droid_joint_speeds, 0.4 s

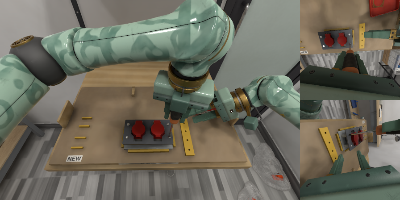R joints 34 55 -33 118 126 -78 59, 401 -145 119, -1 82 -57, -2 57 82, 42. L joints 95 0 -76 103 138 -132 -45, 349 -66 201, 1 1 -100, -29 -96 -2, 30. Torso joints 317. Base. Head 0 50. Camera 151 -1 499, 64 0 -77, 0 -100 0

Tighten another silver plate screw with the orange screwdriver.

[-0.01, -0.01, 0.00, -0.01, 0.00, 0.00, -0.02, 0.62, -0.11, -0.03, 0.08, -0.02, 0.04, -0.17, -2.04, 1.00, 0.005, 0.000, 0.000, 0.000, 0.00, 0.00]
